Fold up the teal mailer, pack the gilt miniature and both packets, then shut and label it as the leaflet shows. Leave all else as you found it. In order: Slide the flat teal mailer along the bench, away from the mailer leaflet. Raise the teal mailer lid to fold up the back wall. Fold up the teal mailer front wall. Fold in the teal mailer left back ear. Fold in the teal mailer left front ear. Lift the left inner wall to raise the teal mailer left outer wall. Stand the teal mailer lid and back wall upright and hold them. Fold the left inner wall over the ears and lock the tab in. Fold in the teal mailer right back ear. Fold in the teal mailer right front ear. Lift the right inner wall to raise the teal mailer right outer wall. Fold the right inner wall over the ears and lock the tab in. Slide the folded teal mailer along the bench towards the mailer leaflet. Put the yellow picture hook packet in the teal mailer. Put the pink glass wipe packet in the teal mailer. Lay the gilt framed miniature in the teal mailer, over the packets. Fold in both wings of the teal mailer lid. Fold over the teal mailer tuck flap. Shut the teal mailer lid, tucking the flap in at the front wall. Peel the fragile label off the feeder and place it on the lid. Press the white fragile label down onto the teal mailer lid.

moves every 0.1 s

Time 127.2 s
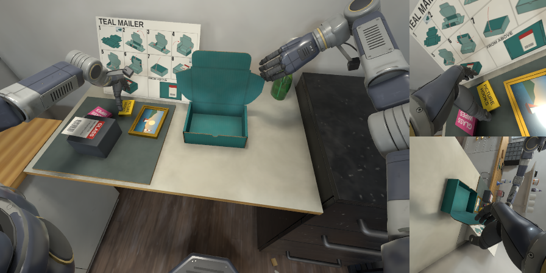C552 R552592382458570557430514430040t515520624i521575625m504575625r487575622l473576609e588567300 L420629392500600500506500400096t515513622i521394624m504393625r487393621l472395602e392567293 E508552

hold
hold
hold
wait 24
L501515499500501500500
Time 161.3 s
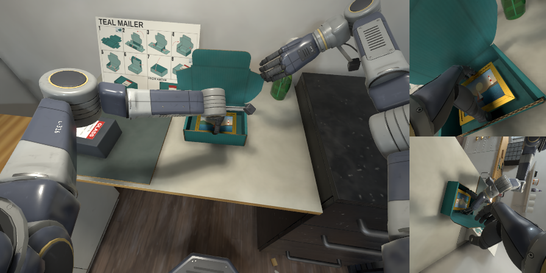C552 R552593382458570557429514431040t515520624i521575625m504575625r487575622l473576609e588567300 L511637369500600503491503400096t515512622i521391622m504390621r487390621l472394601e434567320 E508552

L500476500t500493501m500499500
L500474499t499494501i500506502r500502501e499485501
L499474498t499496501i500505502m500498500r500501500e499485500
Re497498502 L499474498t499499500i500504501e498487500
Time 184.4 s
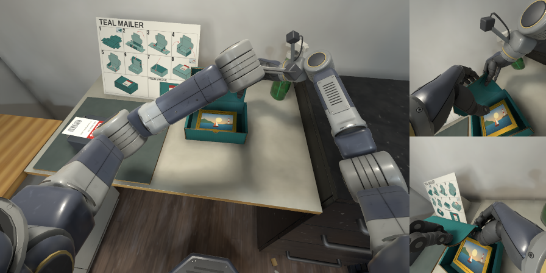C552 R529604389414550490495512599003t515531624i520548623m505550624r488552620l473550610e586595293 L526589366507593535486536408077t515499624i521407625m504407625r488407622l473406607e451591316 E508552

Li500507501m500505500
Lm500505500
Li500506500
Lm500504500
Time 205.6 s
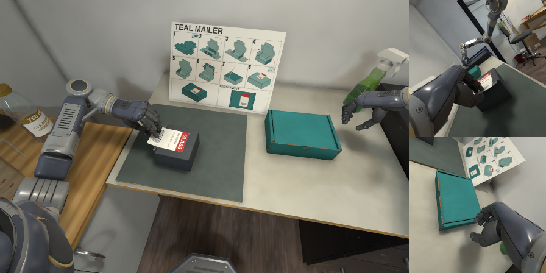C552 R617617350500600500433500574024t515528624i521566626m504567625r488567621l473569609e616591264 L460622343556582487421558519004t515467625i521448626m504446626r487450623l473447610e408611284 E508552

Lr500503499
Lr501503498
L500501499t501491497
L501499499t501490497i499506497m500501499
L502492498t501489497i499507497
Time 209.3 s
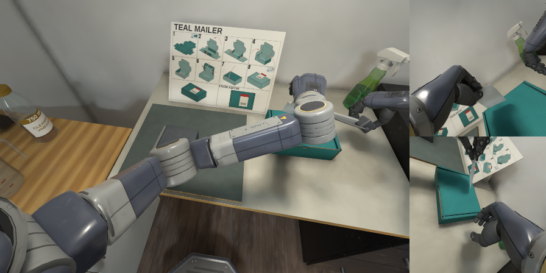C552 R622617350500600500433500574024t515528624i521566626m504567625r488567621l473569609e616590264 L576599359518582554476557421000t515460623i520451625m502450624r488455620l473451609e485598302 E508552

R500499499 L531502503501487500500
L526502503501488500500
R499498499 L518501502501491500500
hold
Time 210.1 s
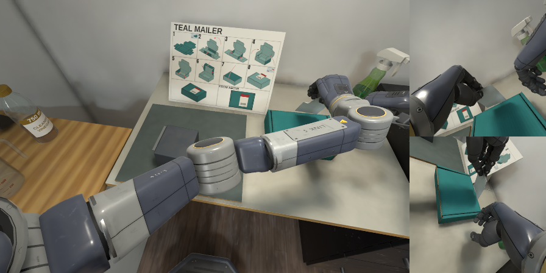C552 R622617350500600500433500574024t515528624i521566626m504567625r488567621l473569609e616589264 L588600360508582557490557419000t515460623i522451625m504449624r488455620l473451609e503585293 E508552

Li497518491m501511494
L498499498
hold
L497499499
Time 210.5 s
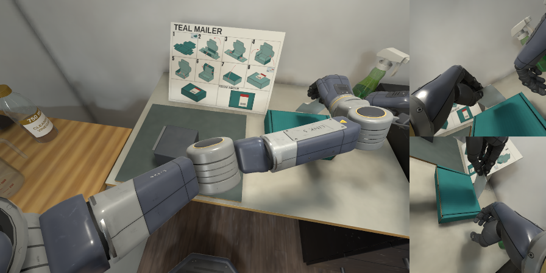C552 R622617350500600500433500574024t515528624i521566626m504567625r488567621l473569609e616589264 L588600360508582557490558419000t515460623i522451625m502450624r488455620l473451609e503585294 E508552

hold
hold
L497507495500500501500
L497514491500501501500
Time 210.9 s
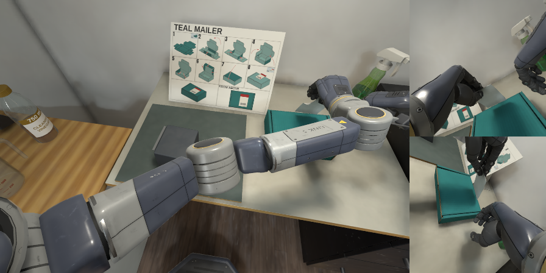C552 R622617350500600500433500574024t515528624i521566626m504567625r488567621l473569609e616590264 L587601360508582557489557419000t515460623i522451625m502450624r488455620l473451609e503586293 E508552

L496517488501501500500
L496516487502501500500t502477490
L496517487504501500500
L496516487505501499500
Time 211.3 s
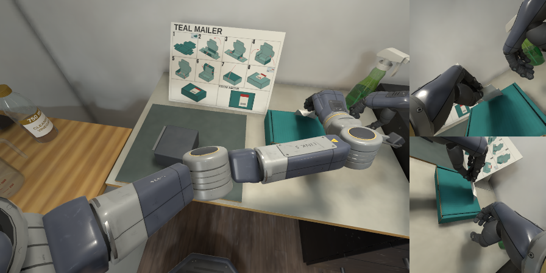C552 R622617350500600500433500574024t515528624i521566626m504567625r488567621l473569609e616589264 L587608355508581558488559420000t515461624i522452625m502450624r488455620l473451609e500592293 E508552

L496516486505501499500t502476489m503510493
L496516486504501499500
L496516487504501499500
L496516488504501499500
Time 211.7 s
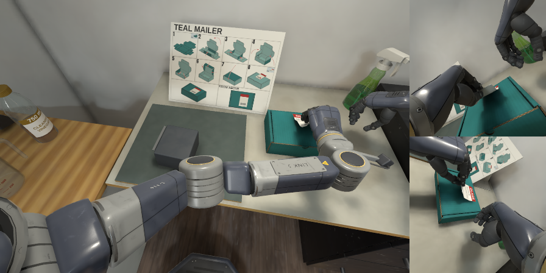C552 R622617350500600500433500574024t515528624i521566626m504567625r488567621l473569609e616589265 L586616349510576565487565425000t515461624i522452625m502451623r488455620l473451609e497599291 E508552

L496516487503500499500
L496515487502500500500
L498509492
hold
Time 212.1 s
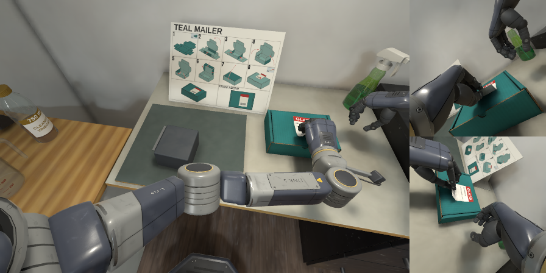C552 R622617350500600500433500574024t515528624i521566626m504567625r488567621l473569609e616589265 L585622345511573567487568428000t515461624i522452625m502451623r488455620l473451609e496603289 E508552

L498500499
hold
R496499500
R481500505498503499500 L499499499t501476490i497519491m503511494
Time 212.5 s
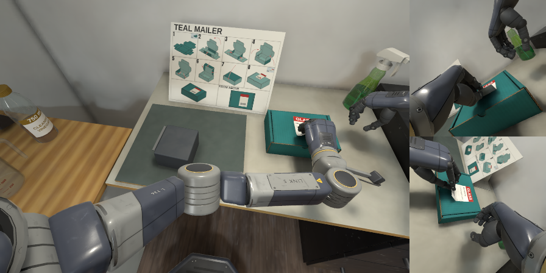C552 R622617350500600500433500574024t515528624i521566626m504567625r488567621l473569609e616590265 L585623345511574567487568428000t515461624i522452625m502451623r488455620l473451609e496603289 E508552

R465502512496506497500 L500499499
R457503515495507496500e493504510 L500499500500499499500
R457503515495507497500e493501512 L500499500
R458504515496506497500e491500515
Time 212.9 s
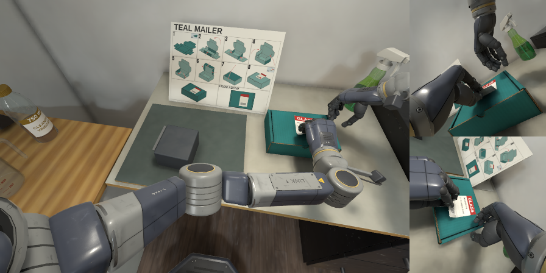C552 R606619356504600493440508580024t515528624i521566626m504567625r488567621l473569609e613591268 L585622345511574567488568427000t514462624i521453625m505451623r488455620l473451609e497602289 E508552

R459505514496506497500e489501516 L500498499501499500500
R459509511497505498500e489504514 L500499500t502474489i498517492m500510494
R462514508499503498500 L500499500500499500500
R477515503500501499500
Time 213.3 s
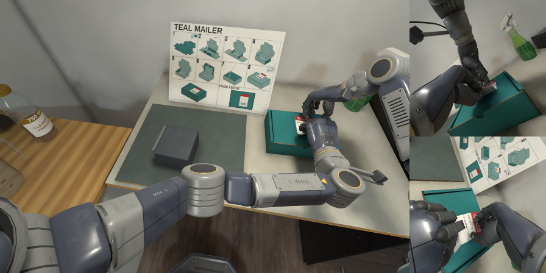C552 R590622360507599488446514583024t515528624i521566626m504567625r488567621l473569609e608593274 L586622346510573568489568428000t514462624i521453625m504451623r488455620l473451609e498601288 E508552

R492513499
R499507498
hold
hold
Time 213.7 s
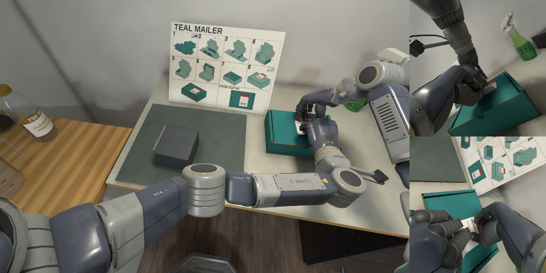C552 R587626361507599489447513584023t515528624i521565625m504567625r488567621l473569609e608595274 L586622346510573567489568428000t514462624i521453625m504452623r488455620l473451609e499601288 E508552

hold
Ri500502500
hold
L500499500
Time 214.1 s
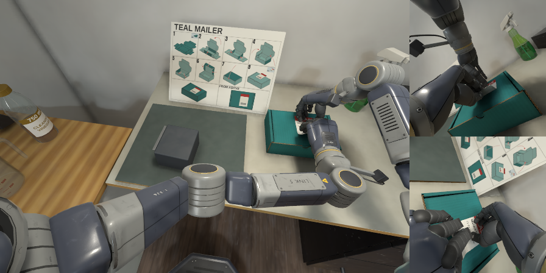C552 R587626361507599489447513584023t515528624i521565625m504566625r488567621l473569609e608595274 L586622346510573567489568427000t514462624i521453625m504452623r488455620l473451609e499601288 E508552

Ri500503501
Rm500500501 Lt504474488
hold
hold
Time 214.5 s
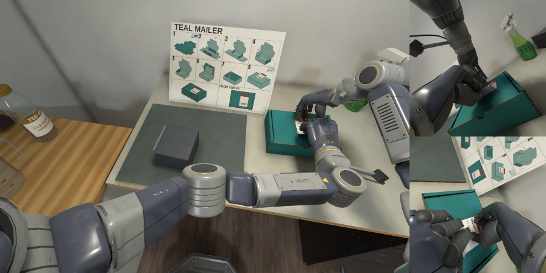C552 R587626361507599489447513584023t515528624i521565625m504566625r488567621l473569609e608595274 L586622346510573567489568427000t514462624i521453625m504452623r488454620l473451609e499601288 E508552

Ri500504501 Lt502486495i499509496m501505497
Lt500500501i500499500m500501500
Lt500502500m500498500r500498500l500498500
Ri501504501 Lt500503500i500498501m500497500r500497500l500497500
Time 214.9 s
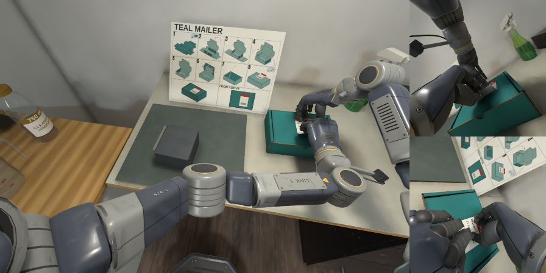C552 R587626361507599489447513584023t515528624i521565625m504566625r488567621l473569609e608595274 L586622346510573567489568427000t513464625i521451625m504451624r488454620l473450609e499601288 E508552

Lt500503499i500497500m500496499r500495500l500495500
Lt501507500i500488501m499491501r499487501l499489500
Ri500504501 Lt502515500i500482501m500485501r500482502l499482500
Lt502516500i500486501m500487502r500487501l500485500
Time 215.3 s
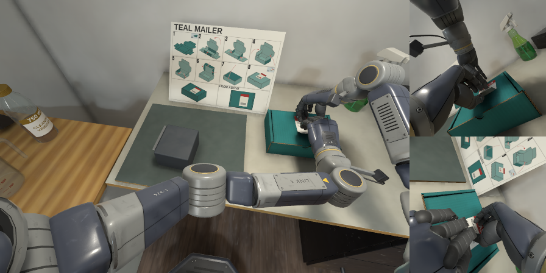C552 R587626361507599489447513584023t515528624i521566625m504566625r488567621l473569609e608595274 L586622346510573567489568428015t513471624i521441626m503442624r488442621l472439609e499601288 E508552

Ri500505501 Lt502513499i500491499m501491501r500490501l500490500
Rm499501500 Lt502508499i500496499m500496501
R500502498
Lt500496500m500499500
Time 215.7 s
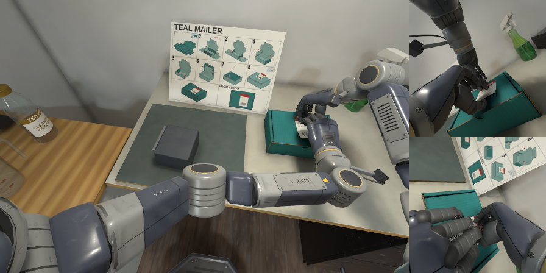C552 R587626361507599489447513584023t515528624i521566625m504566625r488567621l473569609e608595274 L586622346510573567489568428036t516483623i521432625m504433625r488432622l472429609e499601288 E508552

Lt499491501
hold
Rm501501500
hold
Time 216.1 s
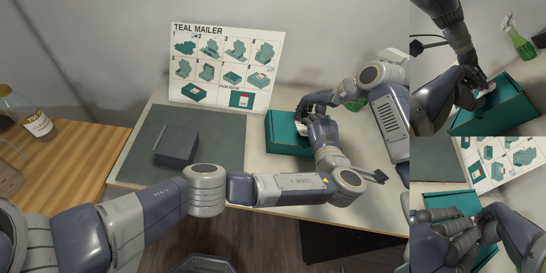C552 R587626361507599489447513584024t515528624i521566625m503567625r488567621l473569609e608595274 L586622346510573567489568428029t515476624i521431625m504432625r488432622l472429609e499601288 E508552

Lt500499500
Rm500499500
hold
hold
L497498488
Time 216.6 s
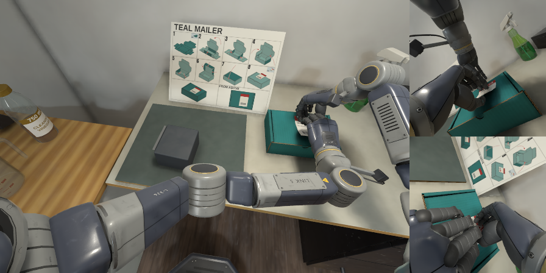C552 R587626361507599489447513584024t515528624i521566625m504566625r488567621l473569609e608595274 L586622345510573567489568427028t515475624i521431625m504432625r488432622l472429609e499601288 E508552

L495497477
L495493475
L494488479t500505500i500495500m500495500r500495500l500495500e497501502
R499502496 L481486489t500513500i500487500m500486500r500486500l500488500
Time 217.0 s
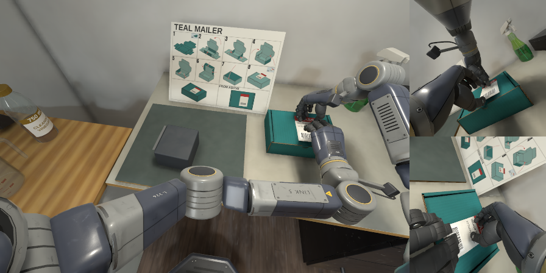C552 R587626361507599489447513584024t515528624i521567625m504566625r488567621l473569609e607595274 L584618336510573567489568428033t515477624i521429625m504429625r488429622l472426609e497603288 E508552

R498502494 L467486499t500520500i500480500m500484501r500485501l500480499
R496503492i500504501 L460486503m500484500r500487500
R496503491i500503501 L460486503r500490499
R497503490i500502501 L461486503
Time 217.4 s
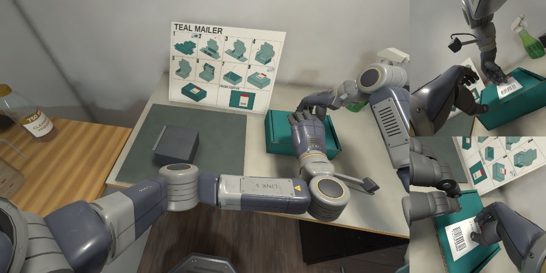C552 R586626358507599489447513584025t515528624i520569626m504566625r488567621l473569609e608597272 L568612336510573567489568428069t515495624i521411625m504411625r487412622l472408608e485610293 E508552

R497503490 L461486503e470510509
R497503490i501500500 L461486503r500499500e470509508
R497504489i501499500 L463488503
R497504483i501498500 L477493501
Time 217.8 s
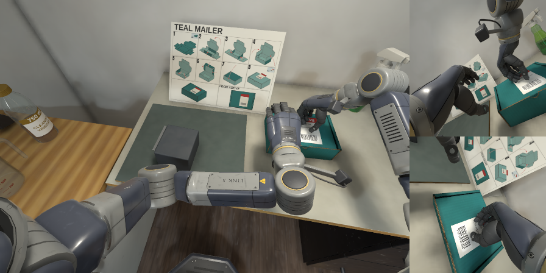C552 R585626355507599490447513584025t515528624i521569626m504566625r488567621l473569609e609598269 L552607338510573567489568427070t515496624i521411625m504411625r487410621l472408608e472614296 E508552

R496504475 L492497500
R496504471i500499500 L499499499
R497504471i500499500e504509480
R499503473
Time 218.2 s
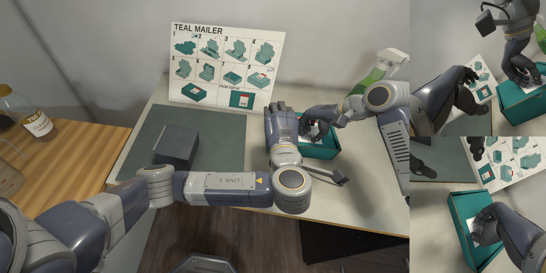C552 R584627344507599490447512584024t515528624i521567626m504566625r488567621l473569609e610603261 L551607338510573567489568428070t515496624i521411625m504411625r487410621l472408608e470615296 E508552

R502503476
R511503483i501499500
R520503491
R518502505
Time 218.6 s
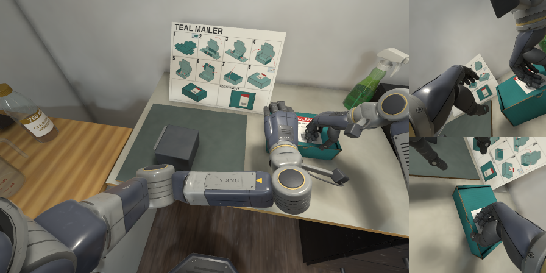C552 R588627339507599489447513584024t515528624i522566626m504566625r488567621l473569609e612605255 L551607338510573567489568428070t515496624i521411625m504411625r487410621l472408608e471615296 E508552

R511501518
R506501525i499502500
R504500526
R503500526i499505501m500502501
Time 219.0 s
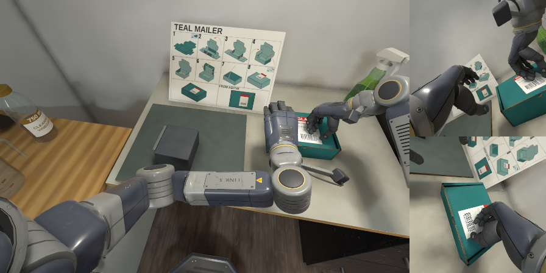C552 R592627349507599488447514583021t515527624i521563624m504564624r488567621l473569609e611601263 L551607338510573567489568428070t515496624i521411625m504411625r487410621l472408608e470615296 E508552

R503500526e498485521
R504500526i500506501m500503501
R504500524i500506501
R502501515i500506501m500503501
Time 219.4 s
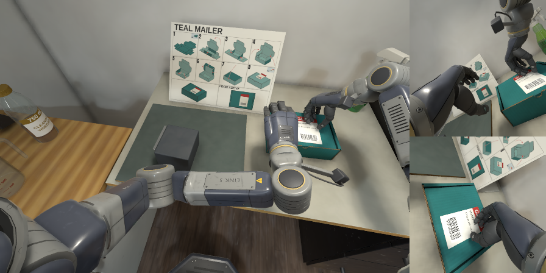C552 R593627360507599488447514583023t515528624i521565625m504565625r488567621l473569609e610595272 L551607338510573567489568428070t515496624i521411625m504411625r487410621l472408608e470615296 E508552

R500501505
Ri500506501m500503501
hold
R501499498t500495500i500511501m500508501r500504500l500504500
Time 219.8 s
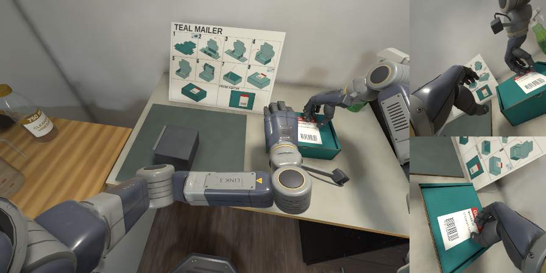C552 R593626361507599489447514584024t515527624i521566625m504567625r488567621l473569609e609594273 L551607338510573567489568428070t515496624i521411625m504411625r487410621l472408608e470615296 E508552

R507484494501501500500t500487500i500521501m500517501r500511500l500513500
R516469487502501501500t500479500i500529499m500525500r500515501l499520500
R527470476503502502500t500481500i500517499m500518499r500518500l500515500
R534480468504503502500i500505499m500508499
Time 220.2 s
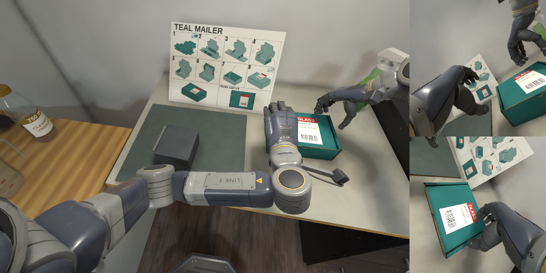C552 R603616353505600492449509585070t515507624i521593625m504591625r488585622l472589609e613593267 L551607337510573567489568427070t515496624i521411625m504411625r487410621l472408608e470615295 E508552

R536486465504503503500i500497501l501503499e514504468
R536487465504503503500m500498500
R536487466504503502500i500498500m500499500
R533488468504503502500
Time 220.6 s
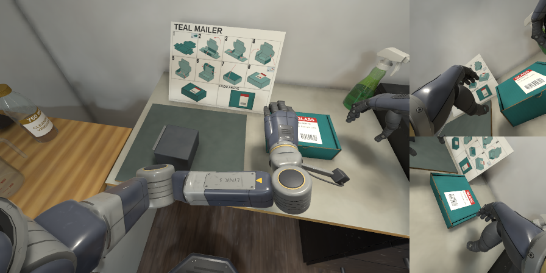C552 R619611339501600499453501588071t515504624i521590625m504590625r488589622l473591608e618595254 L551607338510573567489568427070t515496624i521411625m504411625r487410621l472408608e470615296 E508552

R520492480
R505497493501501501500
hold
hold
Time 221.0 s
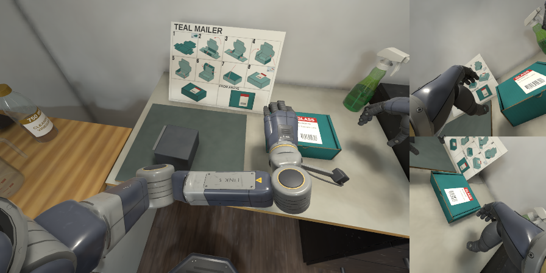C552 R622610336499600501454499589071t515504624i521589625m504590625r488589622l473591608e619596250 L551607338510573567489568427070t515496624i521411625m504411625r487410621l472408608e470615296 E508552

hold
hold
hold
hold
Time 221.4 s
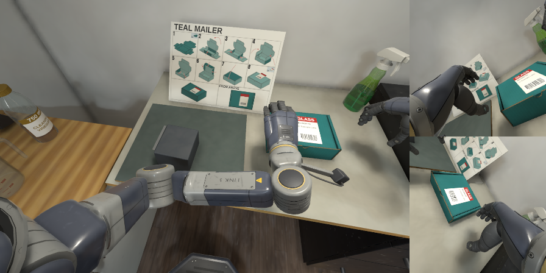C552 R622610336499600500454499589071t515504624i521589625m504590625r488589622l473591608e619596250 L551607338510573567489568427070t515496624i521411625m504411625r487410621l472408608e470615296 E508552

R499499499
hold
hold
hold
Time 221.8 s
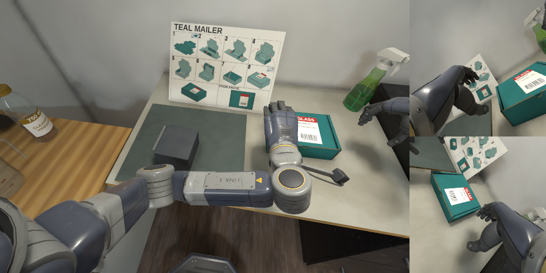C552 R622610336500600500454499589071t515504624i521589625m504590625r488589622l473591608e619596250 L551607338510573567489568427070t515496624i521411625m504411625r487410621l472408608e470615296 E508552

done
